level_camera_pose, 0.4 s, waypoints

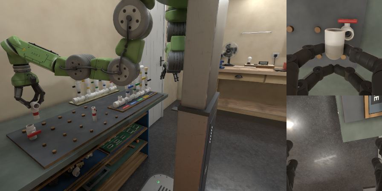R 223 262 1256, 0 100 0, -74 0 67, 126, tips 18 -74 147, 18 74 147, -18 74 147, -18 -74 147. L -529 242 641, 0 100 0, -54 0 -84, 22, tips 18 19 146, 18 -20 146, -18 -6 142, -18 6 142. Base. Camera 417, 0 31 95, 100 2 0
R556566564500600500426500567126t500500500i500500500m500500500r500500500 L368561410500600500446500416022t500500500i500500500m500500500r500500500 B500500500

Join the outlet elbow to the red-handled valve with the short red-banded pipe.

L365562405500600500446500416007t500483493i500525490m500509496r500491496
